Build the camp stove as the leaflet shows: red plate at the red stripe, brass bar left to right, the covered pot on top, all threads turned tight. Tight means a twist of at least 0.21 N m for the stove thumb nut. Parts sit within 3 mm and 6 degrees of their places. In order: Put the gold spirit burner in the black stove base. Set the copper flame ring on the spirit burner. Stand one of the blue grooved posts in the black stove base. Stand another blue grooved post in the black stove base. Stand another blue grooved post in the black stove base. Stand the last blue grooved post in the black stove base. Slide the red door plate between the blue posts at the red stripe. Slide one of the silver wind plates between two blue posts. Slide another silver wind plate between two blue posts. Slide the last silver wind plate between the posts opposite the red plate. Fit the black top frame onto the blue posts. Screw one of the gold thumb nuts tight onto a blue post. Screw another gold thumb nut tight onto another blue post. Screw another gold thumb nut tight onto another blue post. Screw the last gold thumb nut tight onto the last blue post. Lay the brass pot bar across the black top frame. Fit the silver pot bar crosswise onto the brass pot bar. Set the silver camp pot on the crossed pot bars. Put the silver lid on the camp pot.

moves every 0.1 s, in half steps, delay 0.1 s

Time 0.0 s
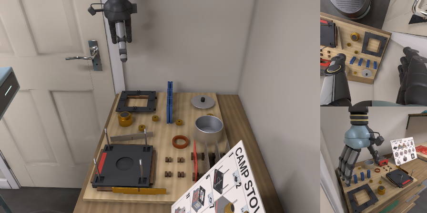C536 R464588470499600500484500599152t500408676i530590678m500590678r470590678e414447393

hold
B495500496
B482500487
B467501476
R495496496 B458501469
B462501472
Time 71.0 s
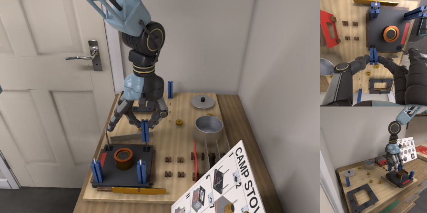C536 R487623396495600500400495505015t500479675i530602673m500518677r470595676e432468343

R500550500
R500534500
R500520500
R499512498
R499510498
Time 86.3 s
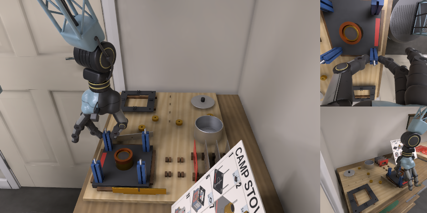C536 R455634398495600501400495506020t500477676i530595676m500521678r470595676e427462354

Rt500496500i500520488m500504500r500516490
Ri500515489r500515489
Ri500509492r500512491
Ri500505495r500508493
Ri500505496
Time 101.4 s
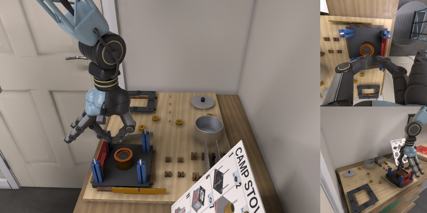C536 R467622381495600500400495506006t500483675i530620661m500513676r470621660e420459338

R614506494500500493500r500503497
R615506496i500504497r500503497
R613508497500500493500m500501500
R615508496500500493500
R614506494500500493500i500501499
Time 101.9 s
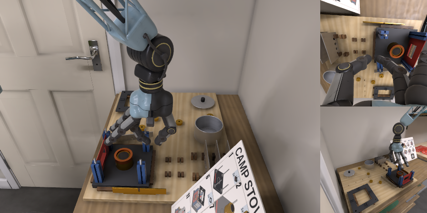C536 R496624380498600500400498506010t500482676i530624658m500516678r470622659e433470335

R613506497500500493500
R612508495500500493500
R608508496500500493500
R589506498498500494500
R563504500
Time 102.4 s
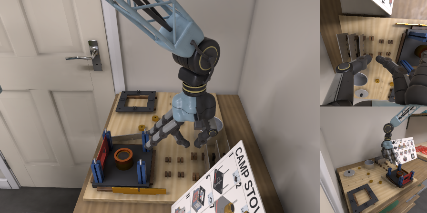C536 R525626378503600500400503506010t500482676i530625657m500516678r470622659e445484334

R533500500499500496500
hold
hold
hold
hold
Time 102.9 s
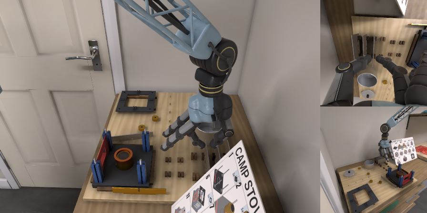C536 R534627378505600500400505506010t500482676i530625657m500516678r470622659e448488336

hold
hold
R500514500
R500530497
R500540497
R500538500
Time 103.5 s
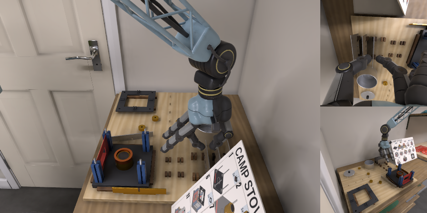C536 R534629377505600499400505506010t500482676i530625657m500516678r470622659e449490336

R500530500
R500520500
R500510500
hold
R500500500
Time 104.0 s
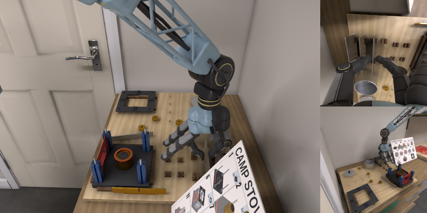C536 R534636377505600500400505506010t500482676i530625657m500516678r470622659e452494336

Rt500501500m500498500r500503497
Rt500505500m500495500
Rm500495500
Rt500505500m500495500r500503497
Rt500505500m500495500
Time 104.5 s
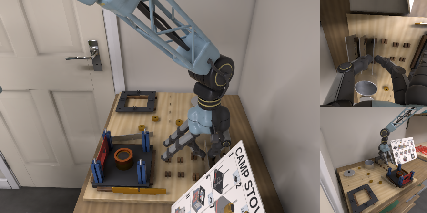C536 R534636377505600500400505506002t500486676i530625657m500512678r470621660e452494336

Rt500502499i500499501m500496498r500503497
Rt500508496i500495505m500487493r500501499
Rt500515492i500493506m500478487r500497502
Rt500517491i500493506m500475486r500494505
Rt500517492i500492506m500475487r500493505
Rt500517492i500492506r500495503
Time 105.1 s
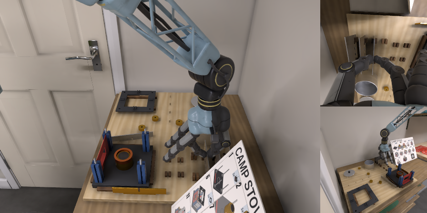C536 R534637377505600500400505506000t500488675i530619662m500508677r470615665e452494336

Ri500492506r500496503
Ri500492505r500493504
Ri500492505
Ri500494504r500497502
Ri500494503r500495502
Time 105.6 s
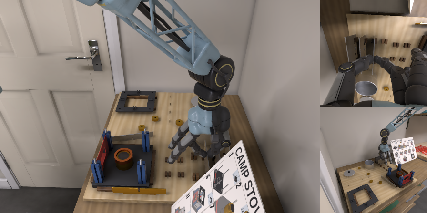C536 R534637377505600500400505506000t500488675i530606671m500508677r470605672e452494336

R497496500
hold
Ri500496502r500495502
R500496500
Ri500496502r500496502
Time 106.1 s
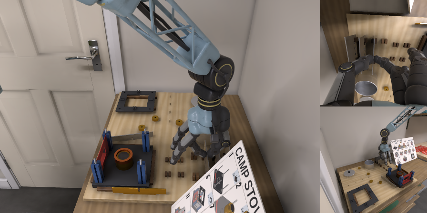C536 R534636377505600500400505506000t500488675i530600674m500508677r470599674e452494336

R500482500
R500458500
R488434504502508499500
R466420511503522500500
R439426519502540503500
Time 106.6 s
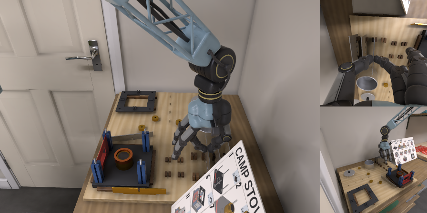C536 R533629378505600500400505508000t500488675i530596676m500508677r470595676e449489336

R418442525504558505500
R403458528505568506500
R399462532506572508500
R399462529506572508500
R400460531506572505500
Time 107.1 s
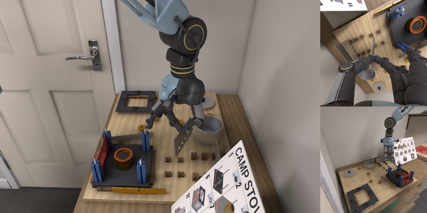C536 R513615384502600502416501554000t500488675i530596676m500508677r470595676e434469343

R397460530506572505500
R397460530506572508500
R399462529506572508500
R400462531506572508500
R406480529505566506500
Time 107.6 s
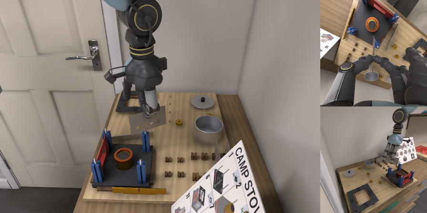C536 R487605392501600506465495594000t500488675i530596676m500508677r470595676e414453352

R423512524505554506500
R451542515504536505500
R479552506
R494540502
R500520500
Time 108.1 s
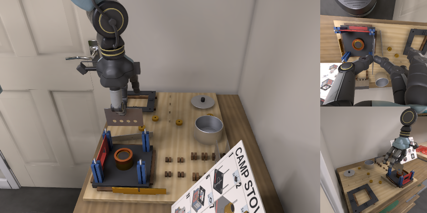C536 R471608398500600509506491599000t500488675i530596676m500508677r470595676e407448358

R500504500
hold
hold
hold
hold
hold
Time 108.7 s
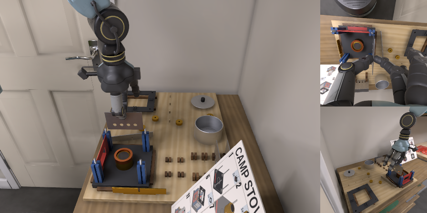C536 R470611398500600509505491599000t500488675i530596676m500508677r470595676e410449358

hold
hold
hold
hold
R502502499
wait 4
R499500498498502501500
R499502498494502502500
R497504500491502502500
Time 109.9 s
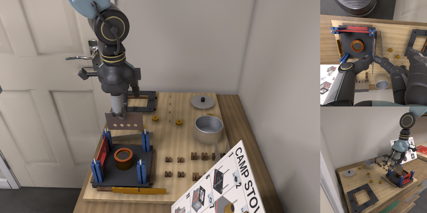C536 R471612397500600509505491599000t500488675i530596676m500508677r470595676e410450358

R498508501
R499508498
R500508497
R500508500
R498510501
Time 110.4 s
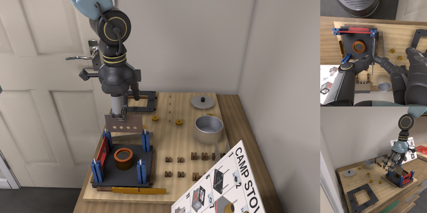C536 R470613397499600505506495600000t500488675i530596676m500508677r470595676e411450361

R500510500
R500508497
R500506500
hold
hold
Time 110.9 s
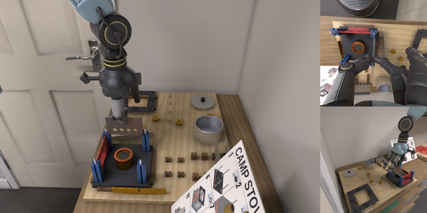C536 R470616397499600505506495600000t500488675i530596676m500508677r470595676e413451362

hold
R499516498
R500532500
R500548500t500518491i500498500m500476488
R501552502
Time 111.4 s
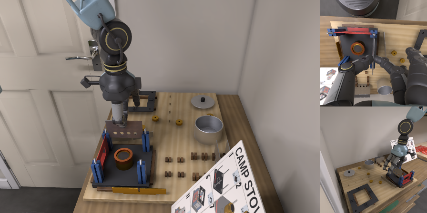C536 R470620397499600505506495600000t500489675i530596676m500508677r470595676e416453362

R499550498
R502544499
R500530500
R498518501
R500510500
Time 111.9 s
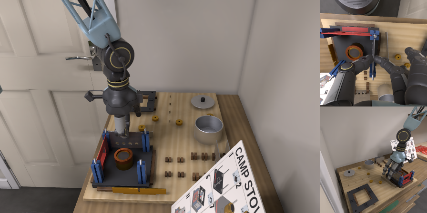C536 R470631397499600505506495600000t500489675i530594676m500508677r470595676e424460365

R499510498
hold
R500502500
hold
hold
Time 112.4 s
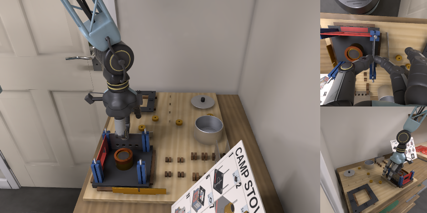C536 R470633397499600505506495600000t500489675i530594676m500508677r470595676e426461366

Rt500513494m500481491
Rt500504498m500493497
Rt500499500m500500501
Rm500501500
hold
Rt500499500m500500499
Rt500497500i500502499m500503499r500502499
Rt500492500i500512494m500507500r500511494
Rt500492500i500517491m500507500r500517491
Rt500495501i500521488r500517490
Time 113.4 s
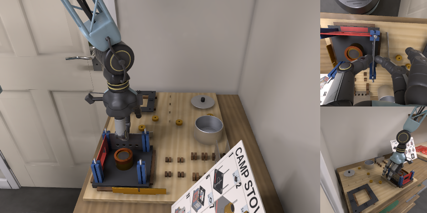C536 R470633397499600505506495600005t500484675i530597675m500513677r470598675e426461366

Ri500517488r500516489
Ri500512491r500513490
Ri500507494m500500501
Ri500504496r500505496
R500498500i500502498
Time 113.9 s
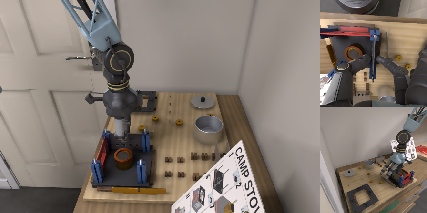C536 R470633397499600505506495600015t500479676i530622659m500518678r470622659e426461366

R500492500r500501499
R499482498i500501499
R499468498
R500460500r500503497
R500470500
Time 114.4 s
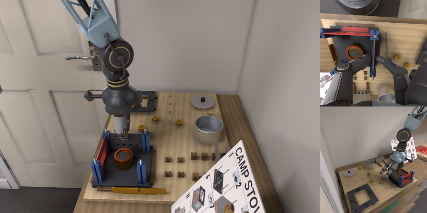C536 R470630397499600505506495600015t500479676i530624657m500518678r470622659e423459365

hold
R500500500
hold
R502496499t500502500m500498500r500502498
R509476498502506499500t500504499i500499501m500495498
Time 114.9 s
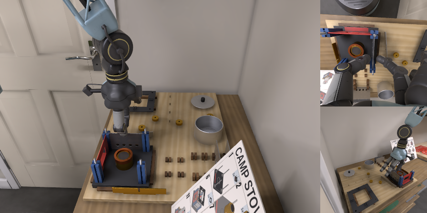C536 R470626397499600505506495600015t500479676i530624657m500518678r470622659e420456364

R524456495502514499500t500502500i500501500m500498500
R556462485502534496500r500504496
R589484475504554495500
R607504472505566496500
R610506469505568496500r500505496
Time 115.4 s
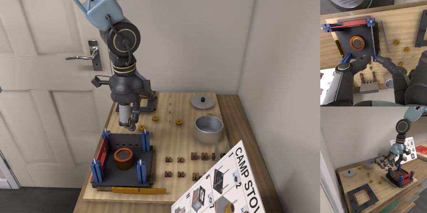C536 R481619394503600506528493596011t500481676i530626656m500516678r470622660e419455362

R608506470505568494500
R609508472504568492500r500502498
R609510472504568492500
R609508472504568492500
R609506472504568492500
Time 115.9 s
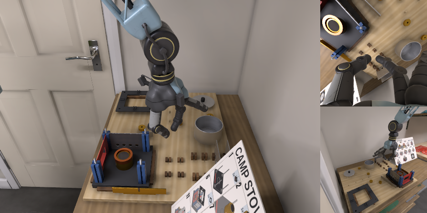C536 R509621387510599506578488562011t500481676i530625657m500516678r470625657e429464366

R608508470504568492500
R608508473504566492500
R603510474504562492500
R577520482502546493500
R544528489499528496500
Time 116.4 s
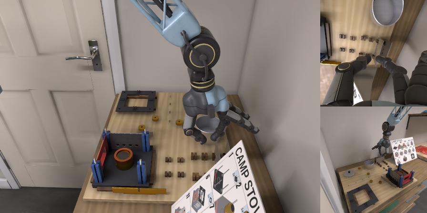C536 R536623379517599502598483508011t500481676i530625657m500516678r470625657e440475375

R518522497
hold
R499502498500500497500
R499500498
hold
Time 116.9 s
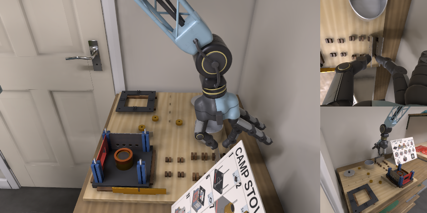C536 R542627378519598499598481495011t500481676i530625657m500516678r470625657e443481378

hold
hold
R497514500
R496528498498502501500
R496540498
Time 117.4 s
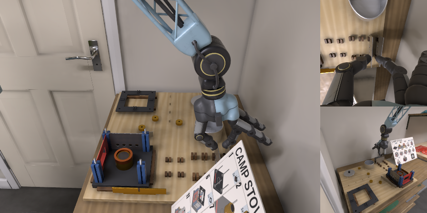C536 R542629378519598499598481495011t500481676i530625657m500516678r470625657e444481378

R500538500
R500530500
R500522500
R499512498
hold
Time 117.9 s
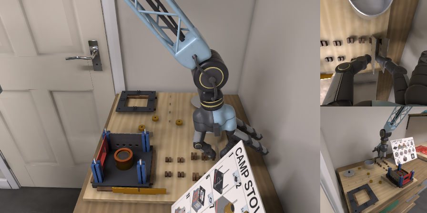C536 R542637377519598498598481494011t500481676i530625657m500516678r470625657e447486379

hold
Rt500502500m500497500
Rt500505500m500494500
Rt500505500
Rt500505500m500494500
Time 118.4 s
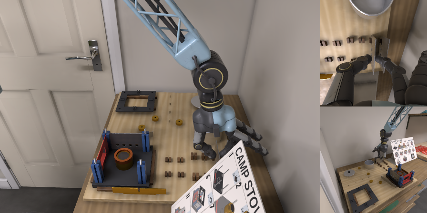C536 R542637377519598499598481494005t500484676i530625657m500512679r470625657e447486379

Rt500505500m500499499
Rt500501500m500497499
Rt500505497i500498502m500489495r500497502
Rt500511494i500495505m500478490r500493506
Rt500517491i500491507m500470484r500493506
R498494501i500492507r500492506
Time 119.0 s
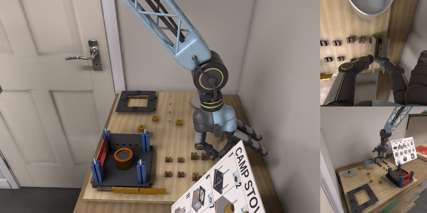C536 R542637377519598499598481494000t500489675i530623658m500510678r470622659e447486379

R498472501t500516492i500492506r500492506
R496446501500498500500i500492506r500492506
R479422496500488500500i500492505r500492505
R456424491498474501500i500492505r500492505e452434474
R429440483498458504500i500493505r500492505e446430456
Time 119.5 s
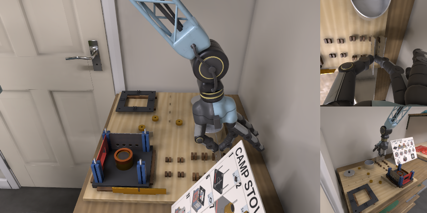C536 R540628377519598499598481498000t500490675i530610669m500509678r470609669e443480377

R408456482498444504500i500492504r500492505
R400466478496438505500i500496502r500493503
R399466479496438505500i500500499r500496502
R398466482498438507500i500497501r500497501
R397468480498438507500r500496501
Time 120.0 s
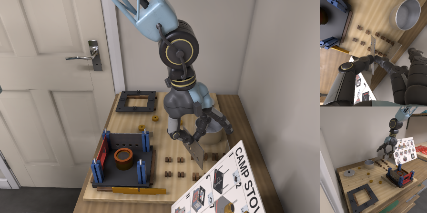C536 R519616373516599505589483543000t500490675i530602673m500509678r470598675e428463364

R397468478498438507500i500494503r500497501
R397468480498438507500
R398466482496436505500
R400466481496436505500
R400466481498438507500
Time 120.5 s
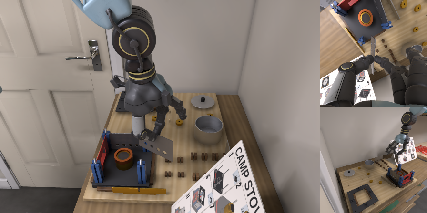C536 R492607369509599509553488584000t500490675i530596676m500509678r470595676e411451350

R403474481498440507500
R416504486498448507500
R436536488498462504500
R465554494498480504500
R489548496500492503500
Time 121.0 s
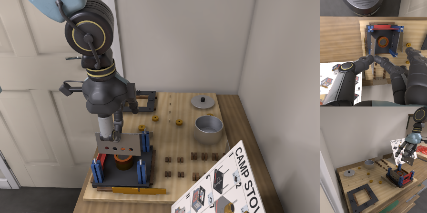C536 R471604365502600509511491599000t500490675i530596676m500509678r470595676e399445344

R500528500
hold
R498500501
hold
hold
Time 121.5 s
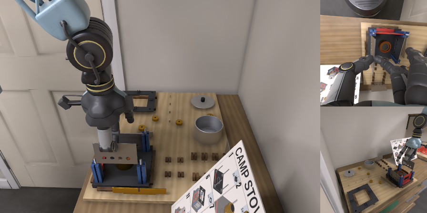C536 R468612364500600509505491599000t500490675i530596676m500509678r470595676e404448343

hold
R500500500
hold
hold
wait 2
R503502500499500498500
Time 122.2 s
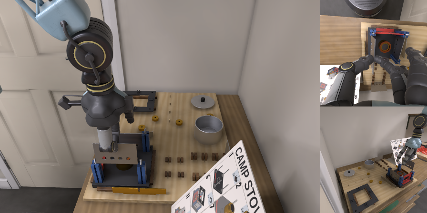C536 R469612364500600509505491599000t500490675i530596676m500509678r470595676e405448343

R504504502
R502506503
R500506500
R499508498
R500508500
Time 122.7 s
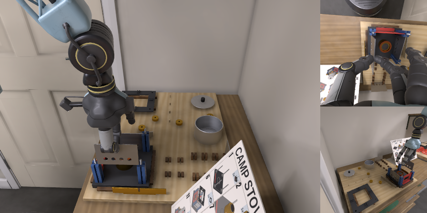C536 R469613365501600508505492599000t500490675i530596676m500509678r470595676e406448343

R500510500
R502508499
R500498500
R500498500
hold
